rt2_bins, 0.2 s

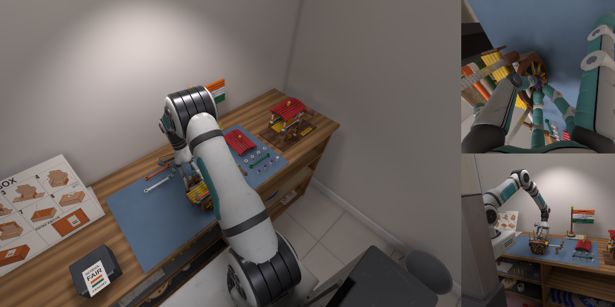R 553 -119 91, -47 0 -89, 30 -94 -15, 16, tips 0 -16 147, 110 -36 132, 10 13 147, -10 13 146, -109 -35 133. Base. Camera 4 135 887, 51 -43 -74, -65 -76 0

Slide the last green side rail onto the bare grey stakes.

0 134 128 135 128 128 128 229 128 128 128 128 128 128 128 128 128 128 128 128 127 128 127 128 128 128
